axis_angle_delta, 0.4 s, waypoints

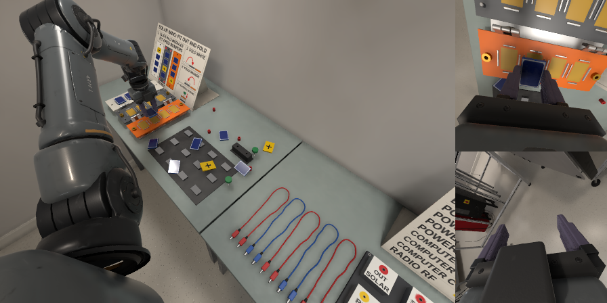R -416 -257 949, -78 -20 -59, 15 86 -49, 94. L 81 837 874, 0 0 -100, 91 42 0, 39. Base. Head 72 52. Camera 184 71 1463, 20 59 -78, 95 -32 0

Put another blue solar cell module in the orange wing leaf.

right position: 0.0 0.0 0.0
left position: 0.3 0.1 -2.0; rotation: -0.06 -0.05 -1.00 0.3; gripper: 2.9
base: 0.0 0.0 0.0
